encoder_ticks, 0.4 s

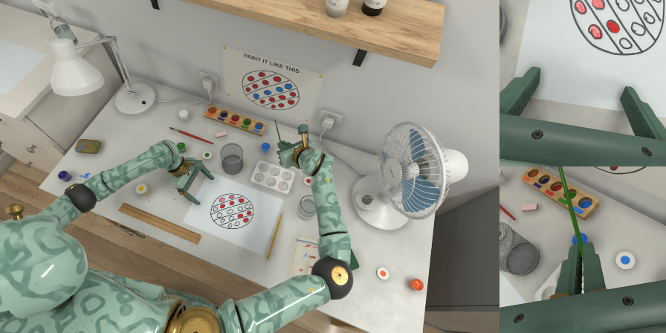R joints 93 60 -77 79 -87 52 -45, 704 -333 889, 60 49 -63, 63 -77 0, 5. L joints 70 5 -56 78 100 -99 -15, 536 -87 766, -11 -54 -84, -98 20 0, 96. Torso joints 180. Base. Camera 192 -323 1700, 45 9 -89, 22 -98 1
3107,2731,1177,2946,1063,2637,1538,5,2840,2106,1407,2937,3186,927,1883,96,180,0,0,2048

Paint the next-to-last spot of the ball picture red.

3120,2722,1152,2898,866,2494,1901,0,2838,2104,1404,2931,3181,927,1880,96,180,0,0,2048
